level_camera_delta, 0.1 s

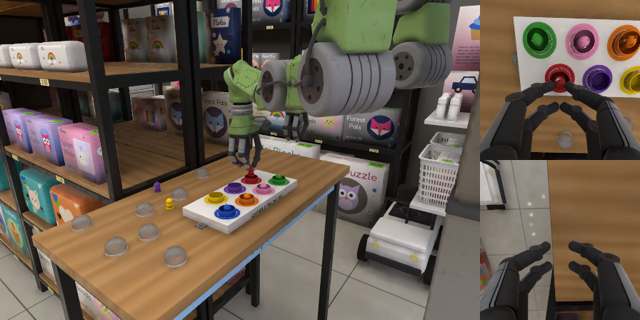R 208 323 1188, 0 100 0, -61 0 -79, 27, tips 18 -22 147, 18 21 147, -18 22 147, -18 -22 147. L 13 329 909, 5 100 -4, -61 0 -79, 13, tips 18 14 147, 18 -15 147, -18 -8 144, -18 8 145. Base. Camera 403, -1 33 94, 100 2 0

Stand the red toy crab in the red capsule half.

R500500500500500500501t500500500i500500500m500499500r500500500 L508500493500500500487t500495498i500508497m500500500r500500500 B510500500
